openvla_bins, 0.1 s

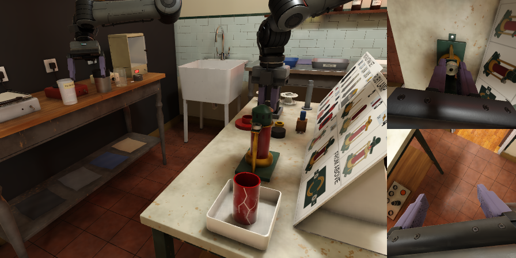R -381 -195 884, 15 97 -18, -98 12 -18, 94. L 224 -67 742, 4 91 40, 84 19 -50, 24. Base. Camera 415, -4 -91 -40

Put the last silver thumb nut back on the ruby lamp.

128 128 128 128 128 128 255 128 128 128 130 167 145 51 128 128 128
